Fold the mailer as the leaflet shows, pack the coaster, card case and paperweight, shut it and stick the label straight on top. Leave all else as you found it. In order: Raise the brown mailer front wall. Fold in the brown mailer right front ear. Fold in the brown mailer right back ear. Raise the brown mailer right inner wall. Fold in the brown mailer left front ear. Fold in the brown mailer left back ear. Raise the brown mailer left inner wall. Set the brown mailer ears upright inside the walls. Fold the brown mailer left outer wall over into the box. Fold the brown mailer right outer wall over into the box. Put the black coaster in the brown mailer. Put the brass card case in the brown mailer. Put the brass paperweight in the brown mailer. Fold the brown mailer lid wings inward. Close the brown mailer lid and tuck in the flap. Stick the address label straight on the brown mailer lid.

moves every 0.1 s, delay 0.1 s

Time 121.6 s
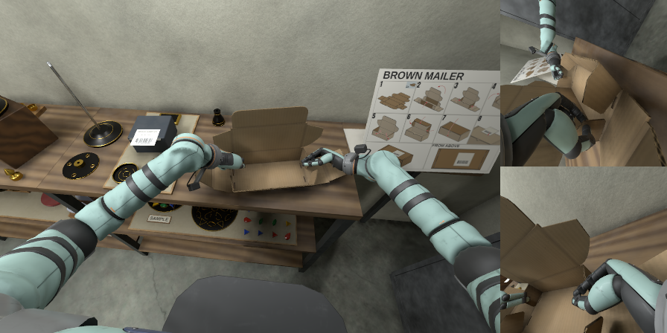C554 R536631350404522483491533594000t512529604i516537604m506537557e596600265 L481634349497588547400500494000t515469590i517458592m506462553e406605282 E506550

Ri500505501 Lt500502500i499498500
Ri500505501 Lt500502500i500497500
Ri500505501 Lt500504500i499496500
Ri500505501 Lt499509501i498489500m500501504
Ri500505501 Lt499510500i498487499m500500505
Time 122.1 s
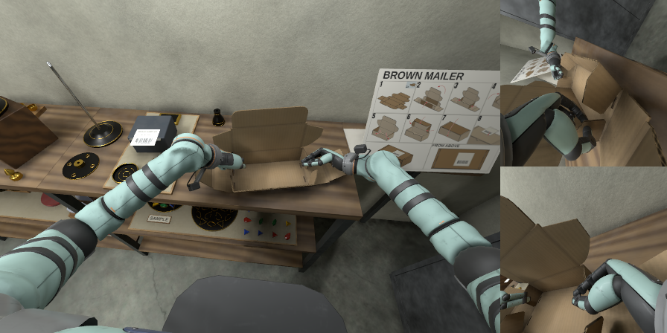C554 R536631350404522483491533594000t512529604i516537604m506537557e596600265 L481635349497588547400500494001t515473590i516455592m506462553e406605282 E506550

Ri500505501 Lt500506500m500500505
Ri500505501 Lt500501500m499500505
Ri500505501 Lt500498500i500499500m499500504
Ri500505501 Lm500500504
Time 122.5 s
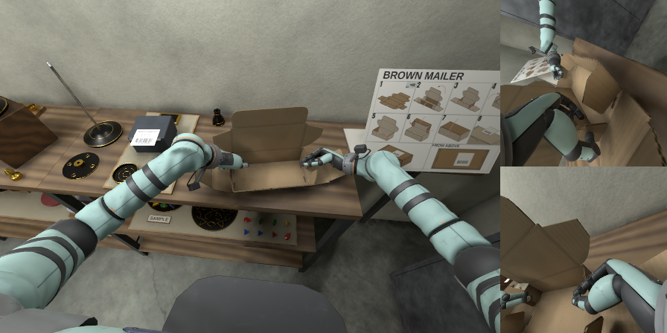C554 R536631350404522483491533594000t512529604i516537604m506537557e596600265 L481635349497588547400500494015t514481591i514442591m506463559e406605282 E506550

Ri500505501 Lm500500502
R500502499i500505501
Ri500505501
Ri500506501
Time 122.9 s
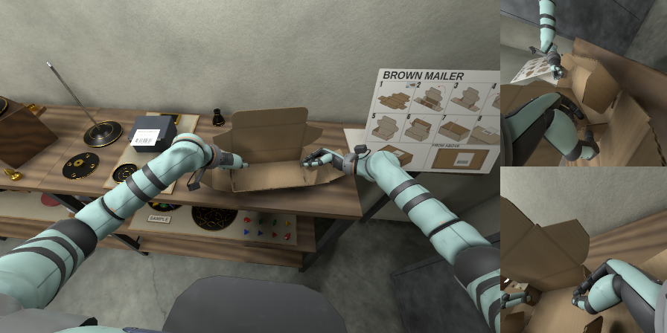C554 R536631350404522483491533594000t511529604i516537604m506537557e596600265 L481635349497588547400500494014t514479591i514442592m505463562e406605282 E506550

Ri500506501 L499498498497500500500
Ri500506501 L497496496492499499500
Rt500503499i500506501 L496493494489499499500
Ri500506501 L496491494488499499500
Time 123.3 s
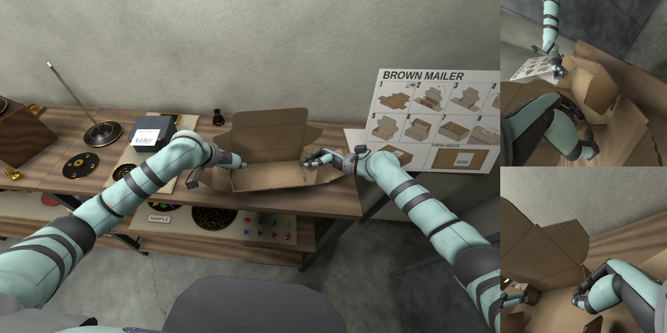C554 R536631350404522483491533594000t511529604i516537604m506537557e596600265 L481634348498592540400500493014t514479591i514442592m505463562e405604283 E506550

Ri500506501 L497491493489499499500
Ri500506501 L498493491491499499500
Ri500506501 L500496489493499500500
Ri500506501 L501499488495500500500
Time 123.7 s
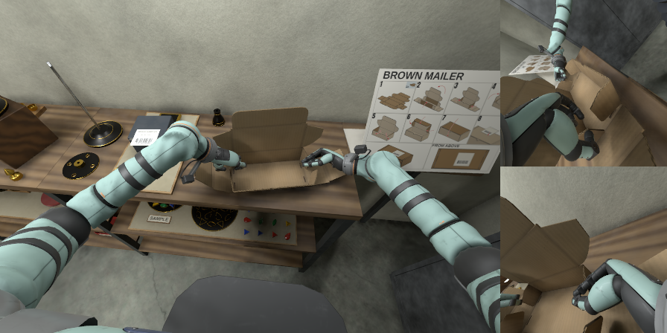C554 R537631350404522483491533594000t511529604i516537604m506537557e596600265 L480631343498597526400500492014t514479591i514442592m505463562e403600286 E506550

Ri500506501 L501500488496500499500
Ri500506501 L501500488497500499500
Ri500506501 L501500488497500500500
Ri500506501 L501500489497500500500
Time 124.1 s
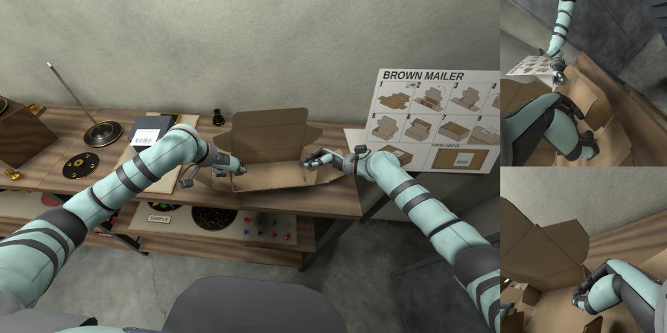C554 R537631350404522483491533594000t511529604i516537604m506537557e596600265 L480631338499598521400501491014t514479591i514442592m505463562e402600285 E506550

Ri500506501 L500500492497500500500
Ri500506501 L500499496
Ri500506501
Ri500506501
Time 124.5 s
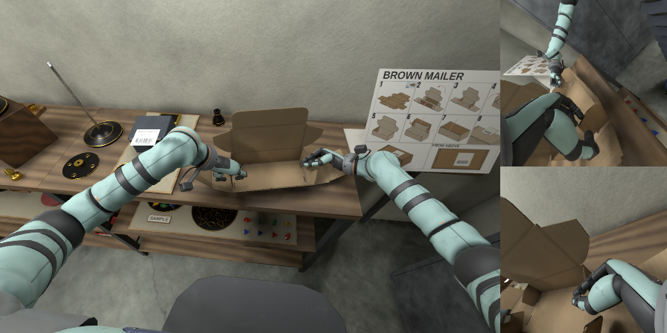C554 R537631350404522483491533594000t511529604i516537604m506537557e596600265 L480632335498598517400500491014t514479591i514442592m505463562e401600284 E506550

Ri500506501
Ri500506501 Lt500495500i500505500
Ri500506501
Ri500506501 Li501505500
Ri500506501 Li501505500
Ri500506501 Li501505500
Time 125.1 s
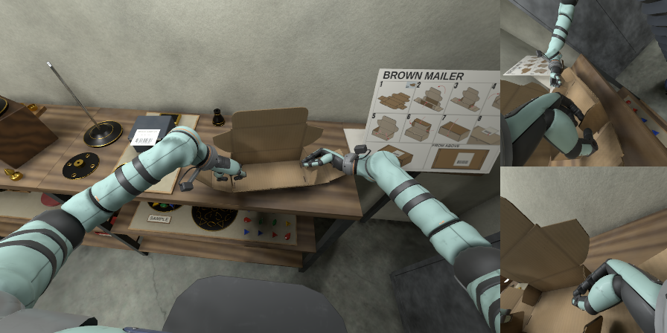C554 R537631350404522483491533594000t511529604i516537604m506537557e596600265 L480632335499598517400500491007t514475591i515447592m505463562e401600285 E506550

Ri500506501 Lt500498500i500505500
Ri500506501 Lt500497500i500505500
Ri500506501 Li500505500
Ri500506501 Lt501496500i501505500
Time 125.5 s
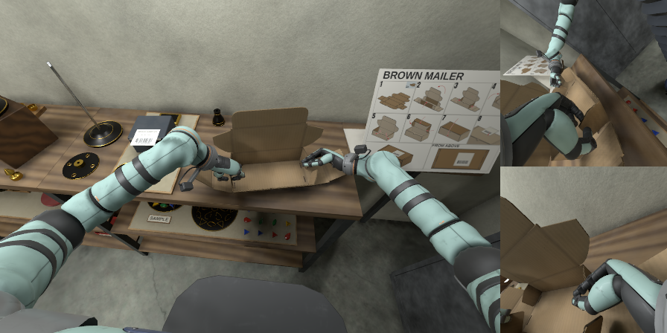C554 R537631350404522483491533594000t511529604i516537604m506537557e596600265 L480632335499598517400500491002t514473591i515453592m505463562e401600285 E506550

Ri500506501 Lt501496500
Ri500506501 Lt500496499
Ri500506501 Lt500498498i500503498
Ri500506501 Lt501493495i502508494m500500498
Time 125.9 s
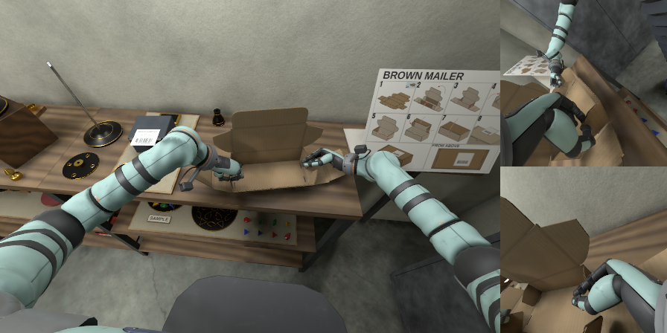C554 R537631350404522483491533594000t511529604i516537604m506537557e596600265 L480632335499598517400500491000t515469591i516456592m505463562e401600285 E506550

Ri500506501 Lt502489493i503512491m500500497
Ri500506501 Lt502488493i503512491
Ri500506501 Lt502487493i503513491m500500497
Ri500506501
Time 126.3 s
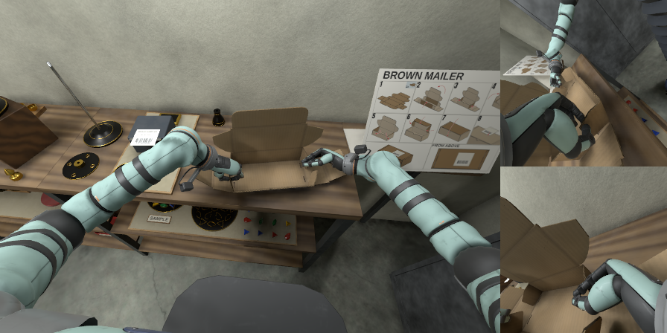C554 R536631350404522483491533594000t511529604i516537604m506537557e596600265 L480632335499598517400500491000t515469590i516457592m505463560e401600284 E506550

Ri500506501 Lm500500497
Ri500506501
Ri500506501 L500500501498500500500
Ri500506501 L500501503494500499500m500500498
Ri500506501 L500502505491500499500
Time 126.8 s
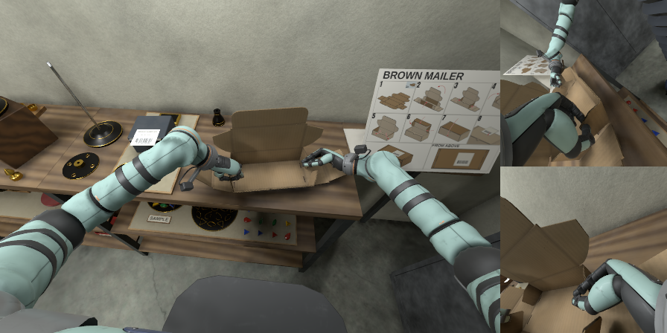C554 R536631350404522483491533594000t511529604i516537604m506537557e596600265 L480632335499599516400500491000t515469590i516457592m505463556e401600285 E506550

Ri500506501 L500503505490500499500
Ri500506501 L501503505490500499500m500499498
Ri500506501 L501503505490500499500e510498508
Ri500506501 L500503505490500499500
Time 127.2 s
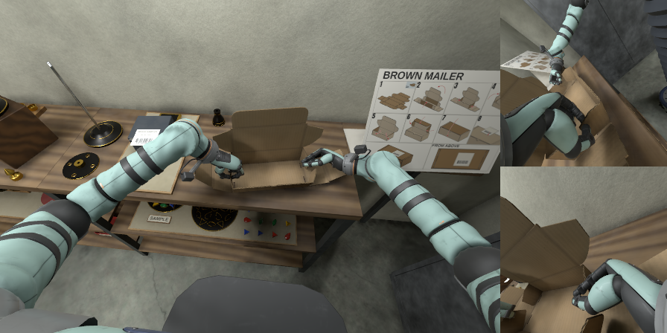C554 R537631350404522483491533594000t511529604i516537604m506537557e596600265 L481632337500600502400501491000t515469590i516457592m505463554e404597289 E506550

Ri500506501 L500503505490500499500
Ri500506501 L500504505490500499500
Ri500506501 L500504505490500499500
Ri500506501 L500503504493500500500
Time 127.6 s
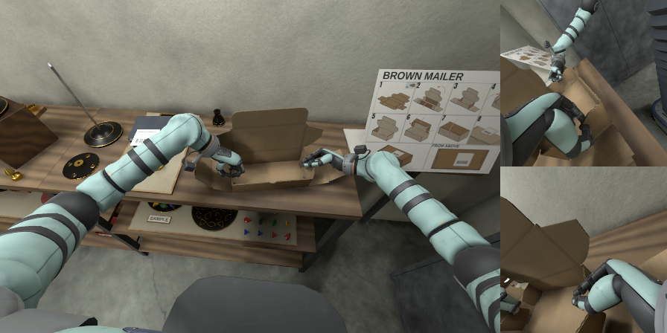C554 R537631351404522483491533594000t511529604i516537604m506537557e596600265 L481634339502599487400501491000t515469590i516457592m505462553e408596293 E506550

Ri500506501 L500502501497500500500
Ri500506501
Ri500506501
Ri500506501
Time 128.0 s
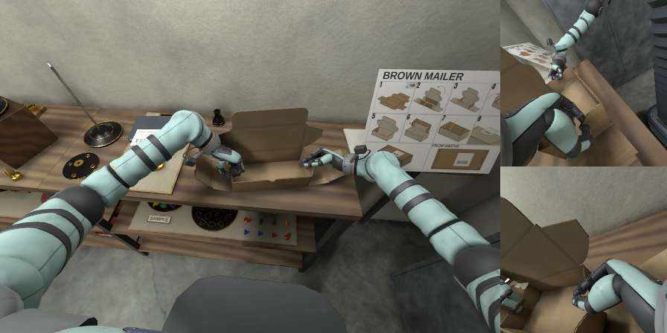C554 R536631350404522483491533594000t511529604i516537604m506537557e596600265 L481635340502598480400501491000t514469590i516457592m505462553e409595295 E506550

R499502499502499499500i500506501 L500500500
R499502499506498497500i500506501
R500502500509497496500i500506501
R500502500509497496500i500506501
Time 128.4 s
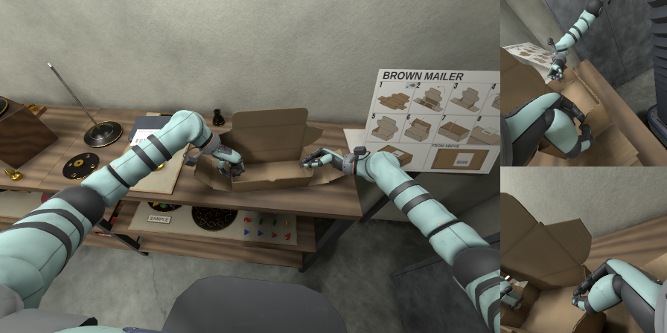C554 R537631350405526483490527596000t511529604i516537604m506537557e596600265 L481635340502598480400501491000t514469590i516457592m505462553e410595295 E506550

R499502499509497496500i500506501
R499502499509497496500i500506501
R499503499510497496500i500506501
R500503499510497496500t503521491i503489492
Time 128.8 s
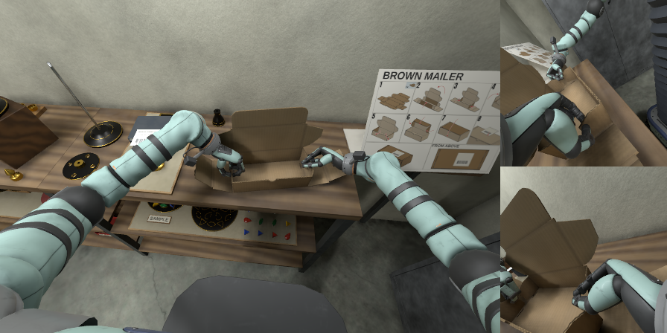C554 R537632350408534483487514598000t512529604i516538604m506537557e595602264 L481635340502598480400501491000t514469590i516457592m505462553e410595295 E506550

R500503499509497496500t505535481i506475480m500500499
R499504500509498496500t506540474i508471473m500500498 L500500499
R499504500507498498500i507474477m500500497
Rt508521486i503489491
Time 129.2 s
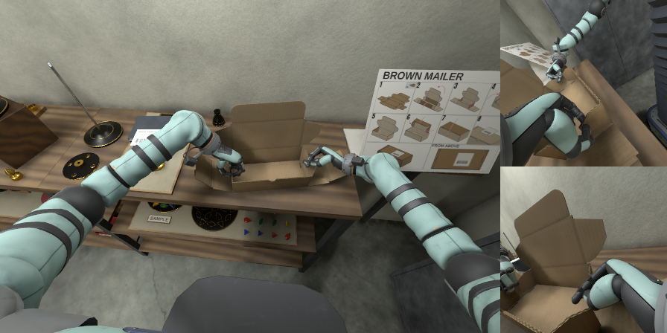C554 R537633351410542485484501599000t509550594i519518589m506538556e593603263 L481635340502598480400501491000t514469590i516457592m505462553e410595295 E506550

R500498499501500500500t507515491i500500501m500500499
R499498498t503481511i495527517m500497508
Rt502481511m500497507
hold
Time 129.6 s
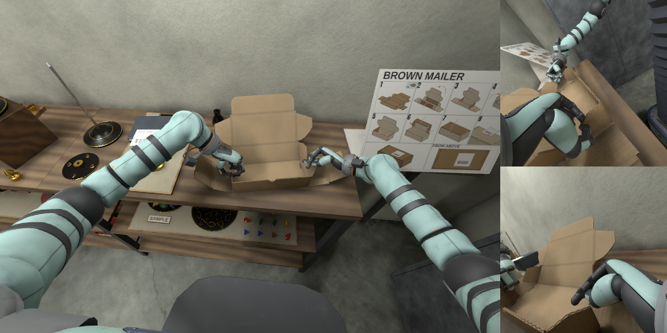C554 R537633350411542486484499599000t509548598i518524596m505538559e593604263 L481635340502598480400501491000t514469590i516457592m505462553e409595294 E506550

Rt504490504i498513506
Rt504493503
Rt503495503i499510504
R500493499501500502500t504492504i499511504
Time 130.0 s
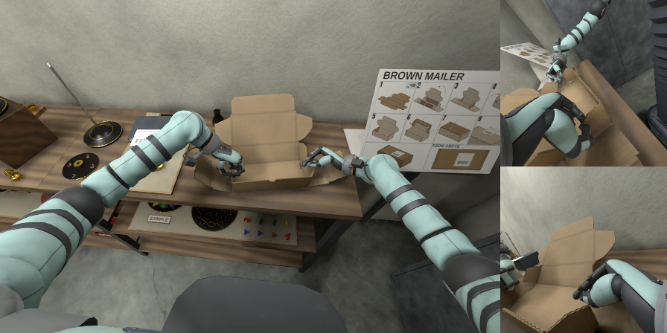C554 R537633350411542486484499599000t507543601i516534602m505537562e593604263 L481635340502598480400501491000t514469590i516457592m505462553e409595294 E506550

R500486499504501505500t505487503i499516504
R497483498506501507500t505482502i499520503
R492484497507501509500t504482501i499519502
R487488496508502511500i499512501
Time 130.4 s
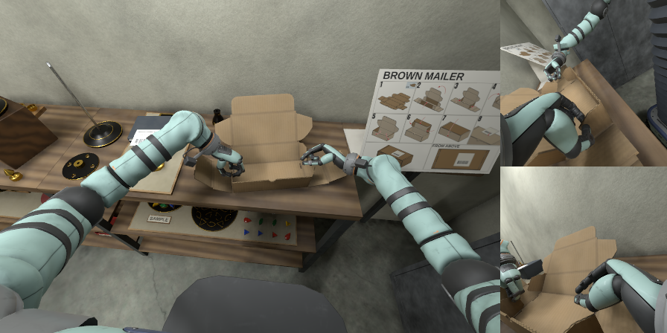C554 R536628350407536489485492599001t510530604i515549605m505537562e592605261 L481635340502598480400501491000t514469590i516457592m505462553e409595294 E506550

R484491496508502511500t501494500i499505500
R482494495508502510500t501498500i499501500
R482494496508502510500
R487495497505501508500t501500501i499500500
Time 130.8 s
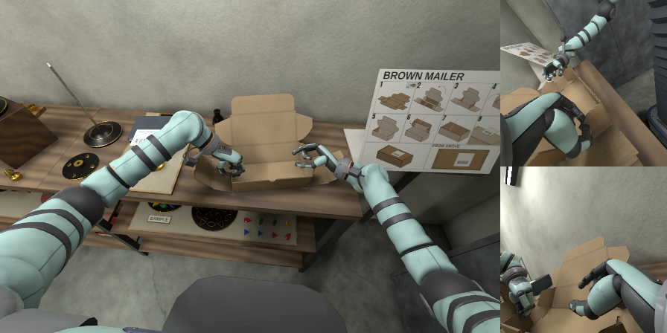C554 R529624349402522495491478597013t512522604i514557606m505537562e585612257 L481635340502598480400501491000t514469590i516457592m505462553e409595294 E506550

hold
R498499498
hold
R500499499
hold
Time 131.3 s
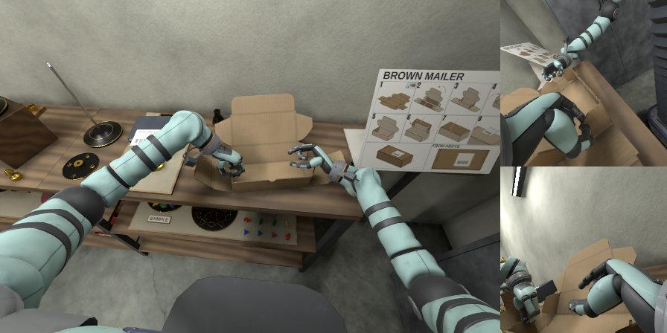C554 R526623348401517496492475596013t512522605i513557606m505537562e580614256 L481635340502598480400501491000t514469590i516457592m505462553e409595294 E506550

R502499499501499499500
R508500498503498498500 Lt502488494i503513490
R513502497504496497500
R513503496504496496500
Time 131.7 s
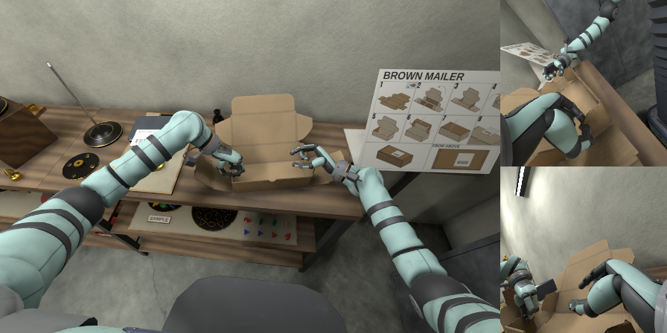C554 R529624348402519495489472595013t512522605i513557606m505537562e581614257 L481635340502598480400501491000t514469590i516457592m505462553e410595294 E506550

R511503497504497497500
R506504498502498498500
R501504499
R499504499
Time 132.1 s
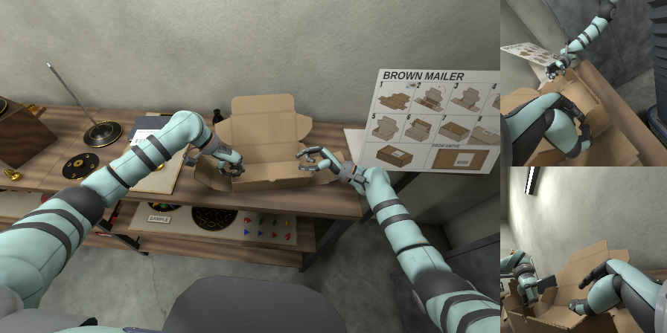C554 R532626347403523492484469594013t513522605i513557606m505537562e582612258 L481635340502598480400501491000t514469590i516457592m505462553e409595294 E506550

R498504498
hold
R499503498t496497500
Rt494496500
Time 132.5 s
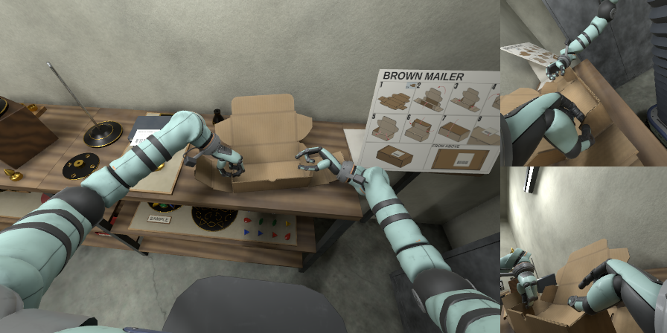C554 R532627347403524491484469594010t517525605i513557606m505537562e582612259 L481635340502598480400501491000t514469590i516457592m505462553e410595294 E506550

R499502498t493496499
Rt492495499
hold
Rt491493500
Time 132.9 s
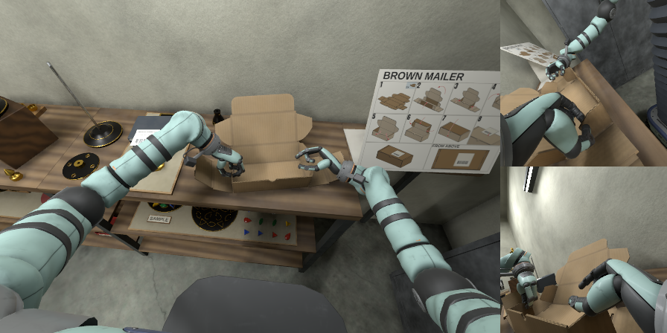C554 R532627347403524491484469594009t516525604i513557606m505537562e582612259 L481635340502598480400501491000t514469590i516457592m505462553e410595294 E506550

Rt491493500
Rt491493500
Rt491493500
Rt491493500 Lt501491496i502511493
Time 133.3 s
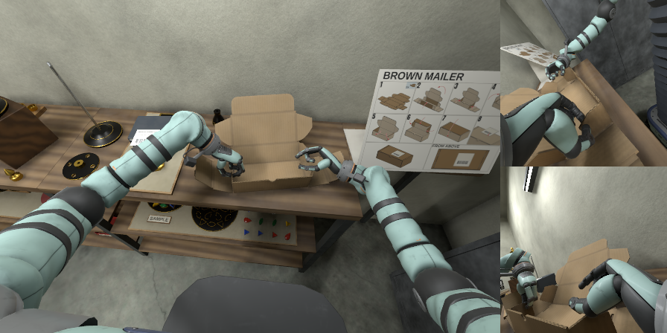C554 R532627347403524491484470594011t514524604i513557606m505537562e583612259 L481635340502598480400501491000t514469590i516457592m505462553e410595294 E506550

Rt491492500 Lt501497499i501504498
Rt491492500 Lt500501500i500499500
Rt491493500 Lt500501500
Rt491493500 Lt500502500i500497500
Rt491493500 Lt500503500i499497500
Rt491494500 Lt500507501i499492500m500500501
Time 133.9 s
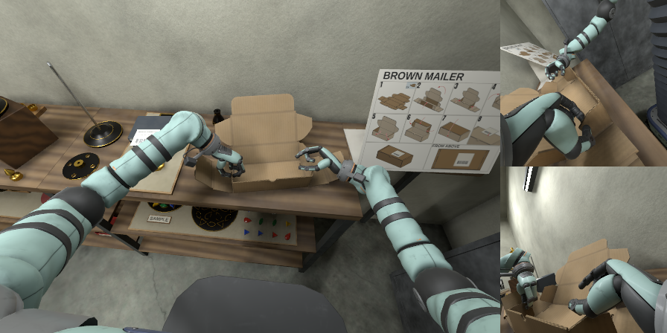C554 R533627348404525491483470594013t513521605i513557606m505537562e583612259 L481635340502598480400501491000t514470590i516456592m505462553e410595294 E506550

Rt491495499 Lt499510500i498488500m500501504
Lt500507500m500502506
Rt491496499 Lt500503500m500501506
Lm500500505
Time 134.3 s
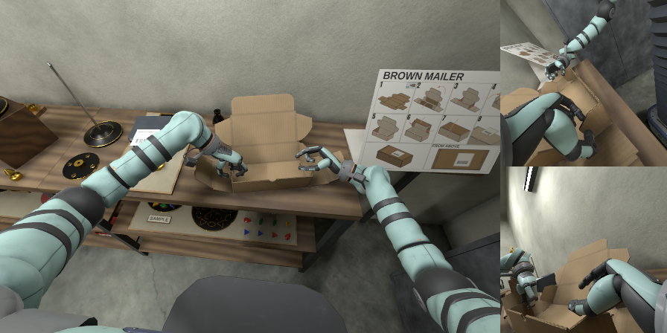C554 R532627348404525491483470594014t513521605i513557606m505537562e583612259 L481635340502598480400501491012t514479590i515445592m505463557e410595294 E506550

hold
Rt491496499 L500498501m500500502
L499497507499500500500
L498495513498501500500m500500501
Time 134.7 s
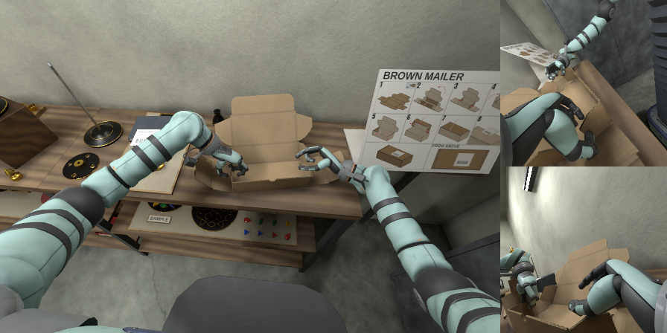C554 R532627348404525491483470594014t512521605i513557606m505537562e583612259 L481635340502598480400501491013t514479591i514443592m505463561e410595295 E506550

Rt492496499 L498494516497501500500
L498495516
L498495515499500500500
L497495514
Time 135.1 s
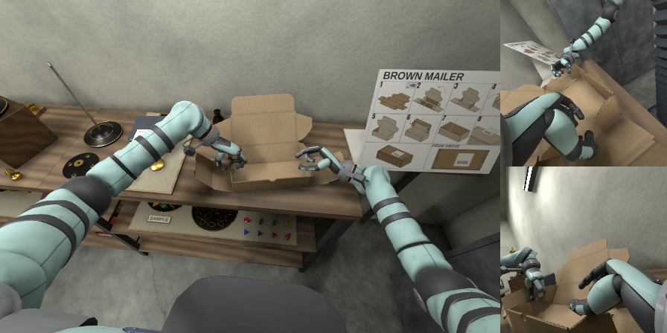C554 R532627348404525491483470594012t512522604i513557606m505537562e583612259 L480634347502597476400500492013t514479591i514442592m505463562e414592299 E506550

L497496514
L498497514
Rt492494500 L498497514
L498496513
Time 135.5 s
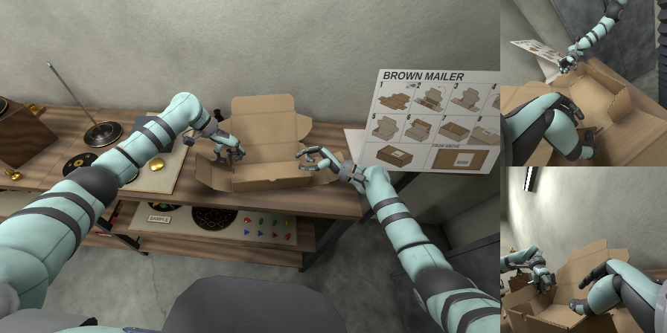C554 R533627348404525491483470594012t512523604i513557606m505537562e583612259 L479632353503597476400500492013t514479591i514442592m505463562e417589302 E506550

L498497508
hold
hold
Rt493495500
